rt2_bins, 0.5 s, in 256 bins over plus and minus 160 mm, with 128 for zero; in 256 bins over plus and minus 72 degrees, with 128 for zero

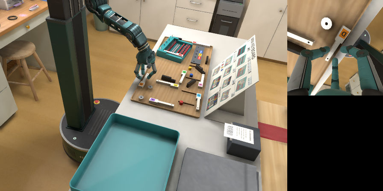R 342 -97 819, 0 0 -100, -99 11 0, 34, tips 0 -25 152, 22 13 152, -22 13 153. Base. Camera 542 -1119 1575, -14 74 -65, 97 24 7

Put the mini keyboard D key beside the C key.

0 128 128 119 128 128 128 196 128 128 128 128 128 128 128 128 128 128 128 128
